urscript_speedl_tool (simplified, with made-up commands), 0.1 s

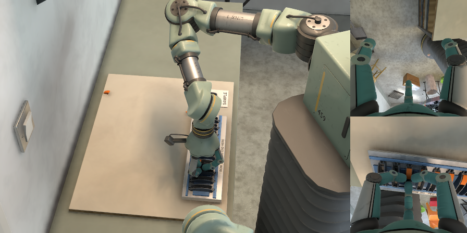R 64 1250 1021, -1 100 -6, 50 6 86, 10, tips 0 -14 133, 12 8 133, -10 5 131. L 49 1007 497, 0 100 0, -31 0 95, 142, tips 0 82 147, 71 -41 147, -71 -41 147. Base. Camera 2113, -1 71 70, 100 1 0

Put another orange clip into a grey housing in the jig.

right: speedl(in_tool([0.007, 0.010, -0.031, -0.02, -0.04, 0.00]), a=5)
right: rq_move(224)
right: set_thumb([0.000, 0.000, 0.000])
right: set_index([0.000, 0.000, 0.000])
right: set_middle([-0.018, 0.011, 0.005])
left: speedl(in_tool([0.000, 0.000, 0.000, 0.00, 0.00, 0.00]), a=5)
left: rq_move(0)
left: set_thumb([0.000, 0.000, 0.000])
left: set_index([0.000, 0.000, 0.000])
left: set_middle([0.000, 0.000, 0.000])
set_base([0.000, 0.000, 0.00])
